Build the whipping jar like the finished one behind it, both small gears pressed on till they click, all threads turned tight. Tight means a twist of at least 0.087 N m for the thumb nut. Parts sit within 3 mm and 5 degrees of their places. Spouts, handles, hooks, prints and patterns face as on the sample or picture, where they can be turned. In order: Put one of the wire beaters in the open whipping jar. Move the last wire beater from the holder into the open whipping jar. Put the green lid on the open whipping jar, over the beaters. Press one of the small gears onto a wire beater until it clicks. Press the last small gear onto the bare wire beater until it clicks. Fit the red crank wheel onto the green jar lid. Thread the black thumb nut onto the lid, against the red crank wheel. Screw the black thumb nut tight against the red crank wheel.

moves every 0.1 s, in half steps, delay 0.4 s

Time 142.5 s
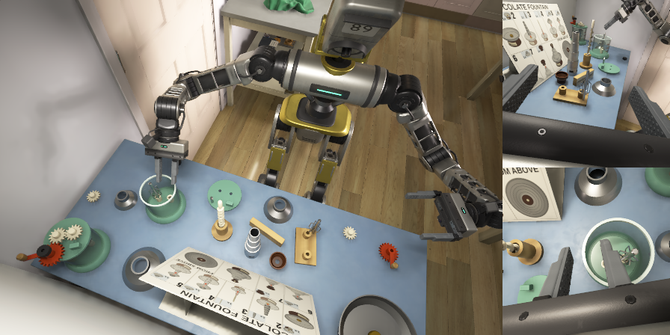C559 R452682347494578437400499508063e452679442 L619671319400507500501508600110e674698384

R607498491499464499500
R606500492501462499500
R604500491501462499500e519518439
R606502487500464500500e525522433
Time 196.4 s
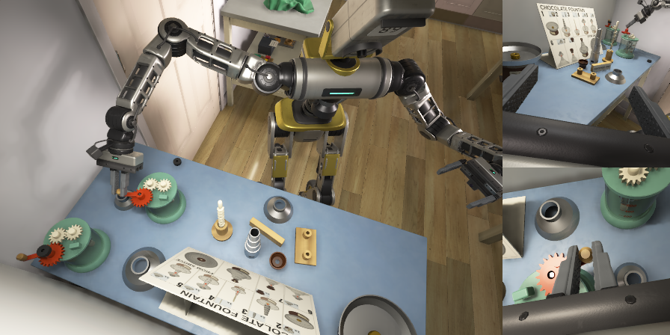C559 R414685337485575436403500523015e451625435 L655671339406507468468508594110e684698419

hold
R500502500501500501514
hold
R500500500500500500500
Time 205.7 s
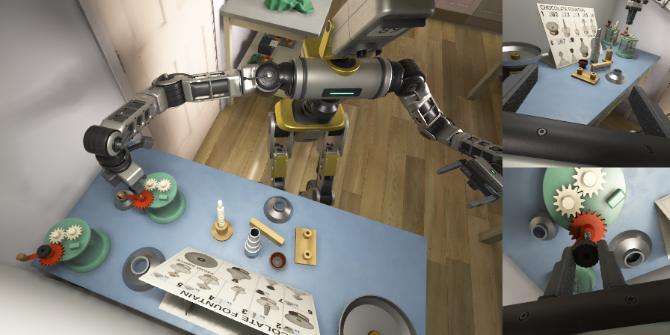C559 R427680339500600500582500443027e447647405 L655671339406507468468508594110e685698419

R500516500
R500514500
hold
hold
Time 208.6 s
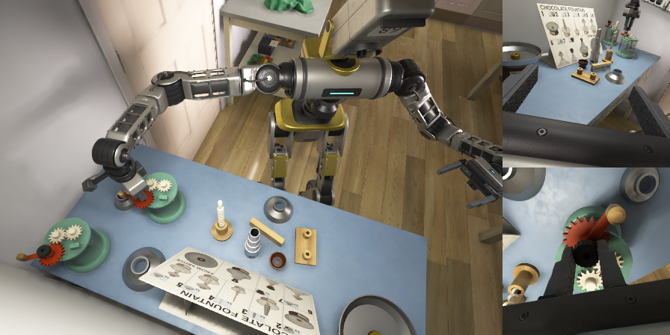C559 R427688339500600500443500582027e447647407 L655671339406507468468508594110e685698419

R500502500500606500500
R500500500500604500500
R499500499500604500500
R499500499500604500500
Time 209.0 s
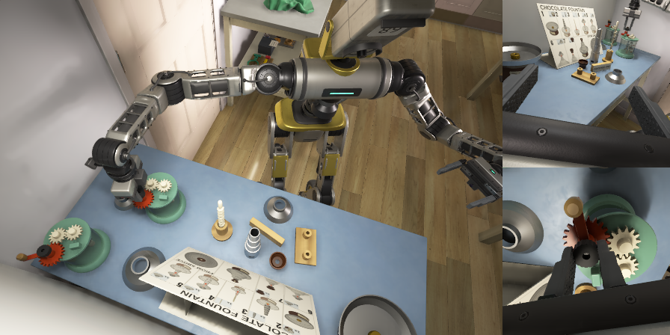C559 R427688339500600500519500598027e447647407 L655671339406507468468508594110e685698419

R501500499500604500500
R500500500500598500500
R500500500500562500500
R500500500500522500500
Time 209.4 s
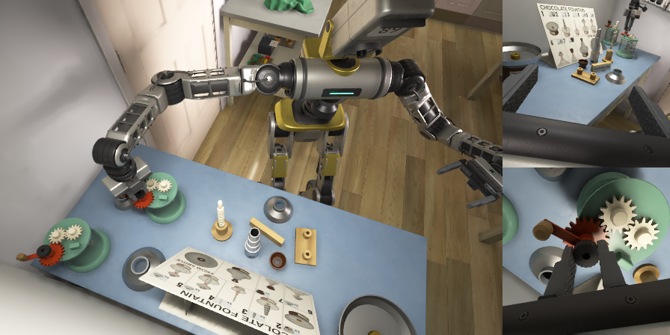C559 R427688339500600500583500556027e447647407 L655671339406507468468508594110e685698419

hold
hold
R500500500500500500510
hold
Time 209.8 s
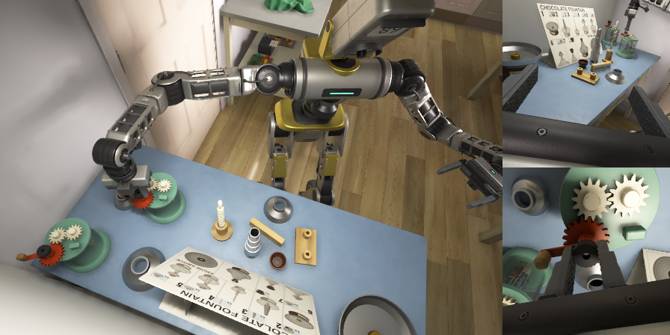C559 R427688339500600500600500502027e447647407 L655671339406507468468508594110e685698419

hold
hold
R500500500500476500500
R500500500500432500500
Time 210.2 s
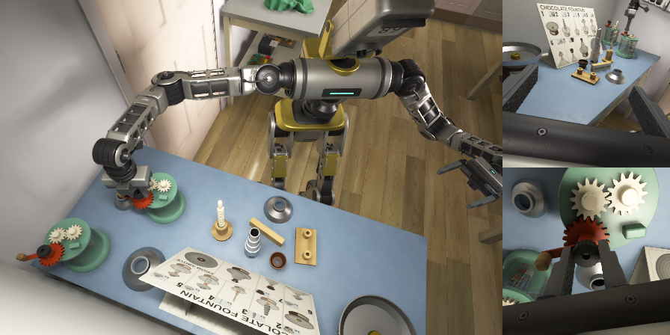C559 R427688339500600500600500502037e447647407 L655671339406507468468508594110e685698419

R500500500500402500500
R500500500500392500500
R500500500500390500500
R500500500500392500500
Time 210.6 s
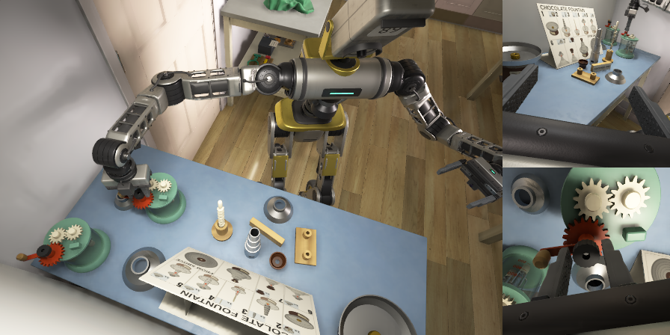C559 R427688339500600500597500525037e447647407 L655671339406507468468508594110e685698419

R500500500500392500500
R500500500500390500500
R500500500500390500500
R500500500500392500500
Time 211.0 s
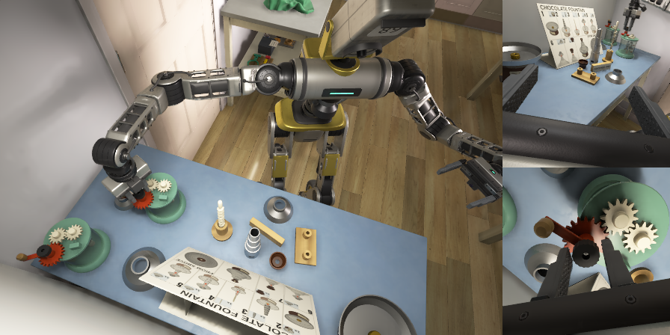C559 R427688339500600500548500588037e447647407 L655671339406507468468508594110e685698419

R500500500500392500500
R500500500500392500500
R500500500500392500500
R500500500500390500500
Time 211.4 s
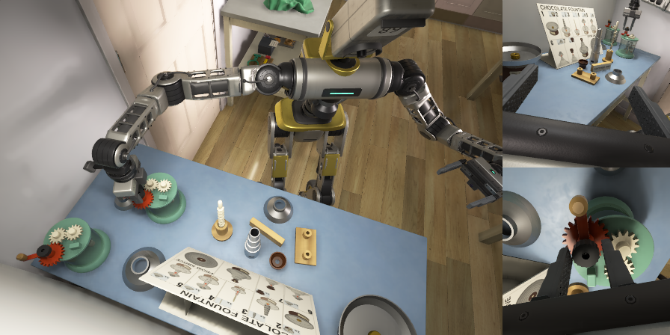C559 R427688339500600500478500597037e447647407 L655671339406507468468508594110e685698419

R500500500500390500500
R500500500500392500500
R500500500500392500500
R500498500500392500500
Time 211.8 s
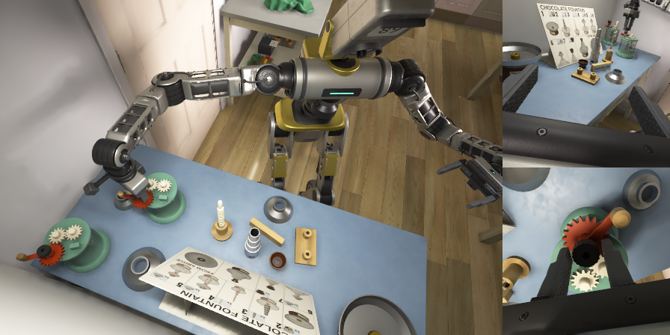C559 R427688339500600500414500550037e447647407 L655671339406507468468508594110e685698419

R500498500500392500500
R500500500500390500500
R500500500500390500500
R500500500500392500500
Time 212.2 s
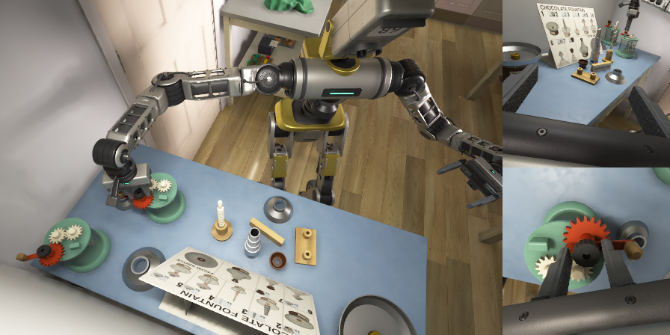C559 R427688339500600500408500461037e447647407 L655671339406507468468508594110e685698419

R500500500500392500500
R500500500500390500500
R500500500500390500500
R500500500500392500500
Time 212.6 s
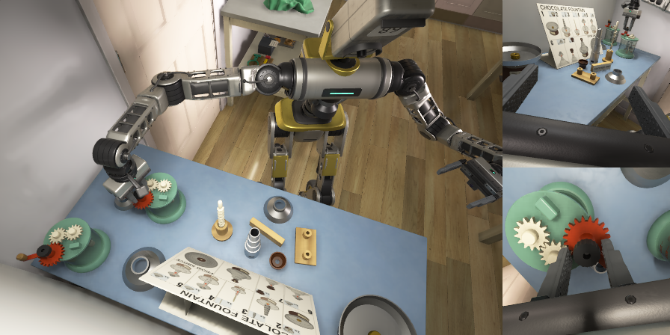C559 R427688339500600500466500406037e447647407 L655671339406507468468508594110e685698419

R500500500501392499500
R500502500501392499500
R500502500500416500500
R500500500500460500500
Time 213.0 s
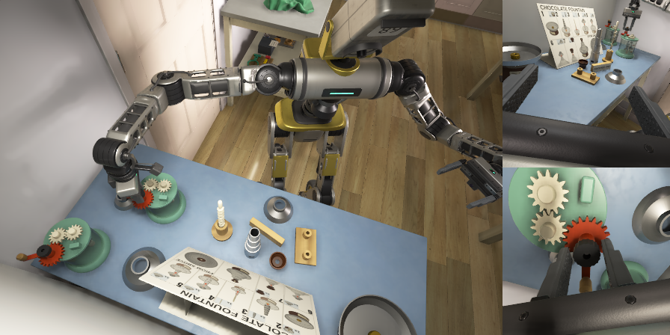C559 R427688339500600500546500411037e447647407 L655671339406507468468508594110e685698419

R500500500500490500500
R500500500
R500500500500500500463
R500500500
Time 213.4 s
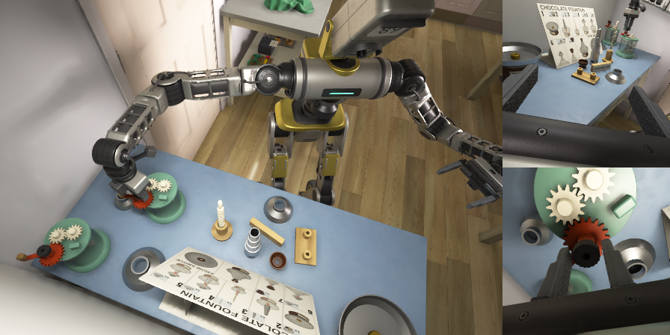C559 R427688339500600500587500451037e447647407 L655671339406507468468508594110e685698419

R500500500
hold
R500500500500524500500
R500500500500568500500
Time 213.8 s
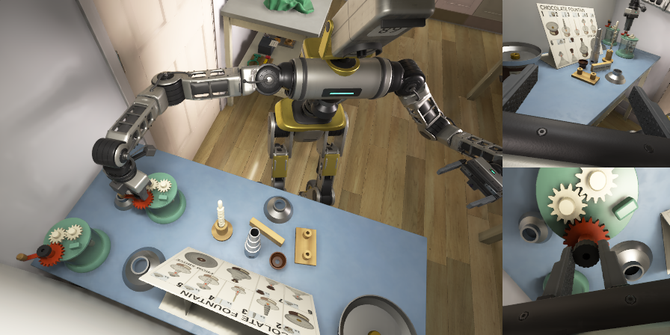C559 R427688339500600500588500452029e447647407 L655671339406507468468508594110e685698419

R500500500500598500500
R500500500500608500500
R500500500500610500500
R500500500500608500500
R500500500500608500500
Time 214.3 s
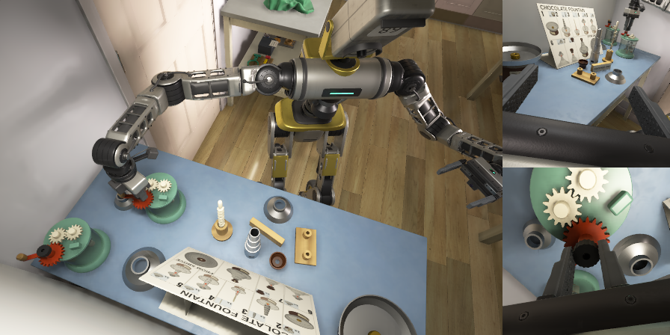C559 R427688339500600500567500426029e447647407 L655671339406507468468508594110e685698419

R500500500500610500500
R500500500500610500500
R500500500500608500500
R501500499500608500500
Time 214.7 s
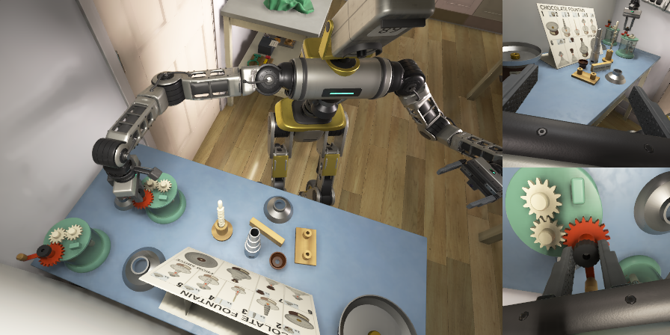C559 R427688339500600500491500400029e447647407 L655671339406507468468508594110e685698419

R501500499500608500500
R500500500500608500500
R500500500500610500500
R500500500500610500500
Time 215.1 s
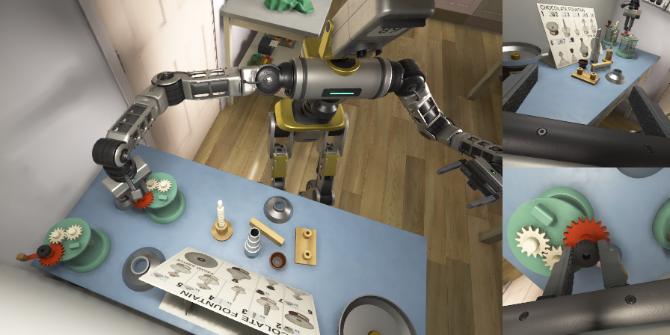C559 R427688339500600500421500439029e447647407 L655671339406507468468508594110e685698419

R500500500500608500500
R500500500500608500500
R500500500500610500500
R500500500500610500500
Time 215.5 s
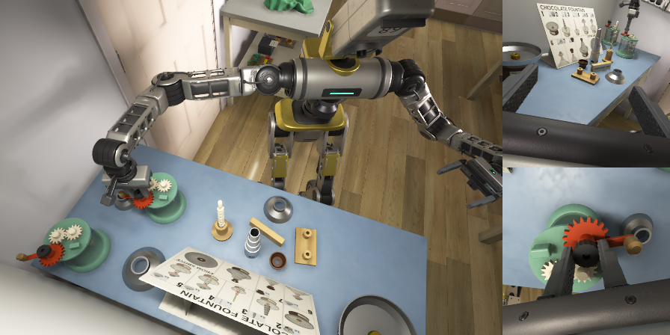C559 R427688339500600500401500517029e447647407 L655671339406507468468508594110e685698419

R500500500500608500500
R500500500500608500500
R500500500500608500500
R500500500500610500500
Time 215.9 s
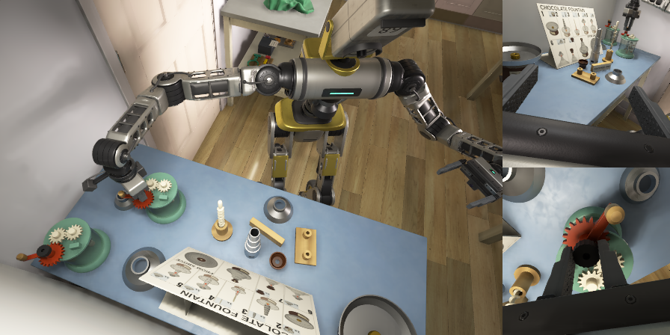C559 R427688339500600500445500584029e447647407 L655671339406507468468508594110e685698419

R500500500500610500500
R500500500500608500500
R500500500500608500500
R500500500500610500500
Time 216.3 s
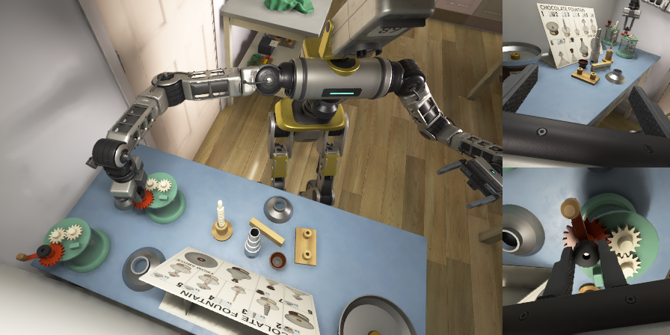C559 R427688339500600500524500597029e447647407 L655671339406507468468508594110e685698419

R500500500500610500500
R500500500500584500500
R500500500500540500500
hold
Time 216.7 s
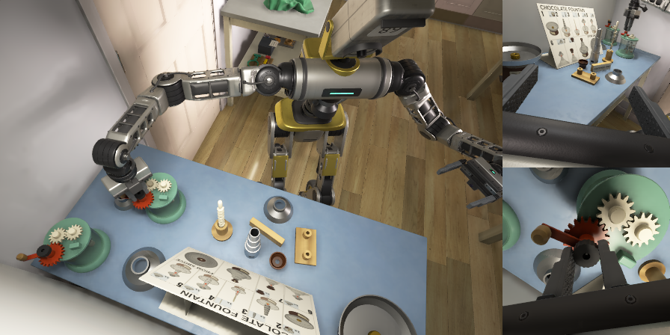C559 R427688339500600500587500549029e447648407 L655671339406507468468508594110e685698419

hold
R500500500500500500510
R500500500500500500508
R500500500500492500500
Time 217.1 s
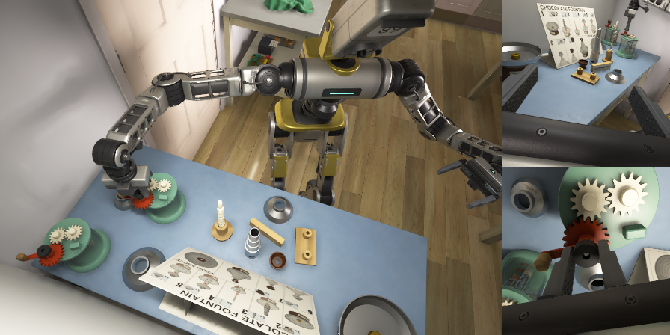C559 R427688339500600500600500502029e447648407 L655671339406507468468508594110e685698419

R500500500500454500500
R500500500500414500500
R500500500500396500500
R500500500500392500500
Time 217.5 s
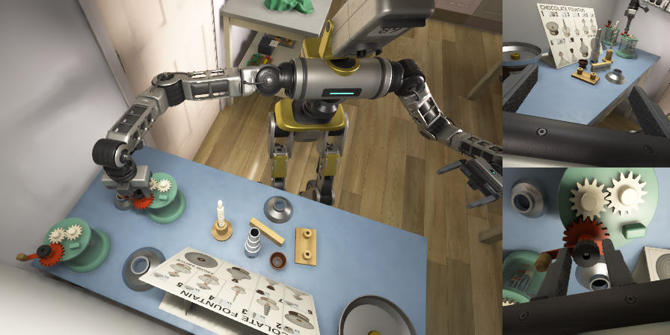C559 R427688339500600500600500503037e447648407 L655671339406507468468508594110e685698419

R500500500500390500500
R500500500500390500500
R500500500500392500500
R500500500500392500500
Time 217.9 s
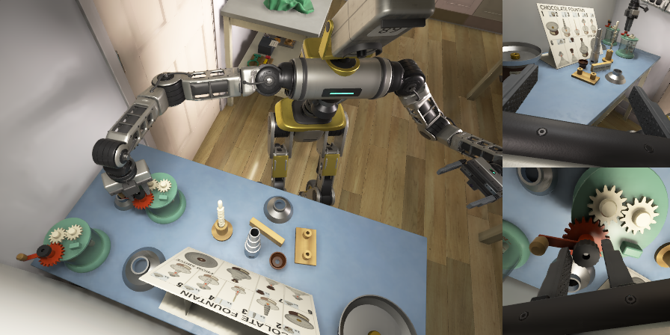C559 R427688339500600500579500561037e447648407 L655671339406507468468508594110e685698419

R500500500500390500500
R500500500500390500500
R500500500500392500500
R500500500500392500500
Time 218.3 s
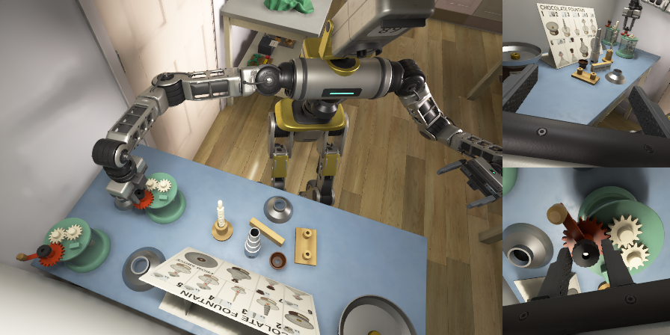C559 R427688339500600500509500600037e447648406 L655671339406507468468508594110e685698419

R500500500500392500500
R500500500500392500500
R500500500500390500500
R500500500500390500500
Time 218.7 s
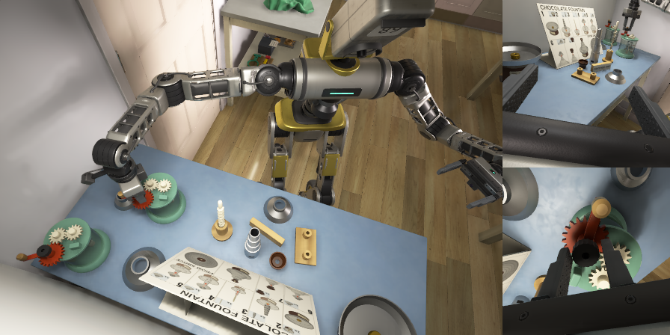C559 R427688339500600500441500581037e447648406 L655671339406507468468508594110e685698419

R500500500500392500500
R500500500500392500500
R500500500500392500500
R500500500500390500500
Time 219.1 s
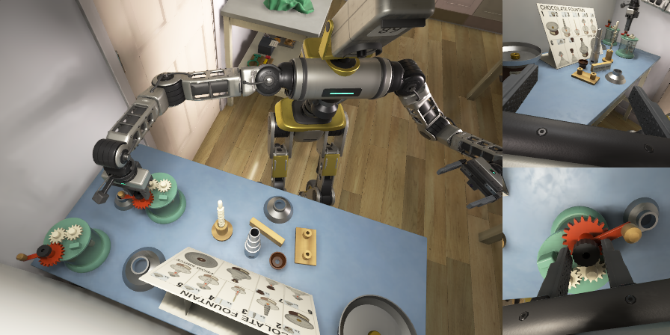C559 R427688339500600500400500501037e447648407 L655671339406507468468508594110e685698419

R500500500500390500500
R500500500500392500500
R500500500501392499500
R500500500501392499500
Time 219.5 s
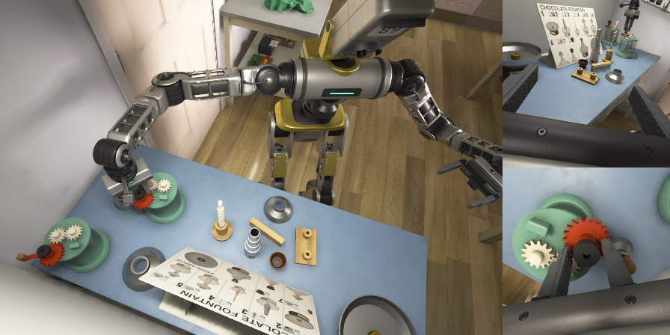C559 R427688339499600500431500428037e447647407 L655671339406507468468508594110e685698419

R500500500500390500500
R499500501500390500500
R500500500500392500500
R501500499500400500500
